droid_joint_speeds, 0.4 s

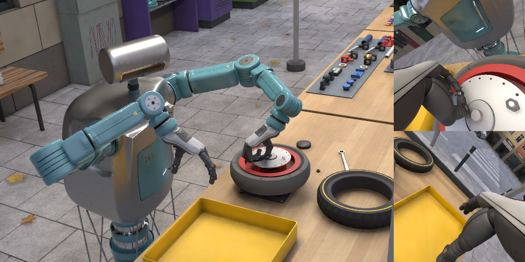R joints 151 66 -105 127 92 -84 61, 447 -262 265, 0 0 -100, 100 0 0, 96, tips 15 -12 123, 21 106 124, 4 106 125. L joints 115 25 -106 76 141 -84 -93, 491 95 115, 0 1 -100, 73 69 0, 2, tips 17 -34 106, 19 -58 107, 7 -43 70. Torso joints 221. Base. Camera 1081 -1378 1020, -43 79 -44, 89 45 -8

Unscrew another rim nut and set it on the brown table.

[0.00, 0.00, 0.00, 0.00, 0.00, 0.00, 0.00, 0.00, 0.000, 0.000, 0.000, 0.000, 0.000, 0.000, 0.000, 0.000, 0.000, 0.55, 0.53, -0.57, 1.08, -0.42, 1.61, 2.06, 1.00, -0.002, -0.002, -0.002, 0.000, 0.000, 0.000, 0.000, 0.000, -0.007, 0.001, 0.000, 0.000, 0.000]
